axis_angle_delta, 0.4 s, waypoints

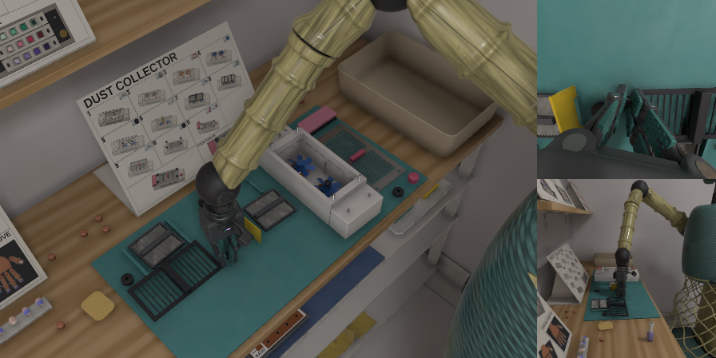R 660 138 28, 0 0 -100, 35 94 0, 11. Base. Camera 82 604 1124, 45 -47 -76, -73 -69 0

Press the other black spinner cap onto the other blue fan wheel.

position: 0.2 -1.7 4.4; rotation: -0.07 0.06 -1.00 4.8; gripper: 0.0
base: 0.0 0.0 0.0
